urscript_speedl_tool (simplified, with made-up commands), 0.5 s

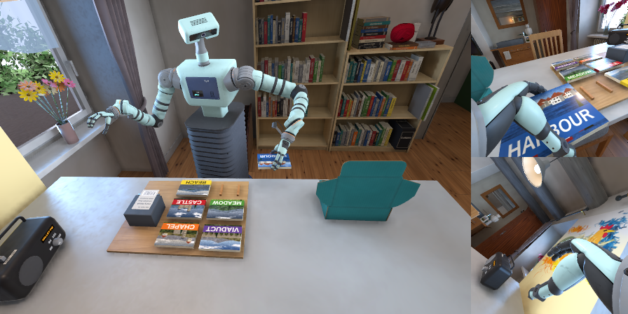R -700 459 966, -25 60 -76, -19 -80 -57, 66, tips 13 0 105, 18 78 105, 3 79 105. L 120 632 855, -57 82 2, 4 0 100, 81, tips 12 17 99, 18 -97 99, 3 -97 101. Base. Camera 1494, -4 57 82, 100 8 0

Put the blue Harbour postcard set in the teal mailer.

right: speedl(in_tool([0.001, 0.000, 0.000, 0.00, 0.00, 0.00]), a=5)
right: rq_move(45)
right: set_thumb([0.000, 0.000, 0.000])
right: set_index([0.000, 0.000, 0.000])
right: set_middle([0.000, 0.000, 0.000])
left: speedl(in_tool([-0.184, 0.082, -0.126, 0.04, 0.00, -0.05]), a=5)
left: rq_move(0)
left: set_thumb([0.000, 0.000, 0.000])
left: set_index([0.000, 0.000, 0.000])
left: set_middle([0.000, 0.000, 0.000])
set_base([0.000, 0.000, 0.000])
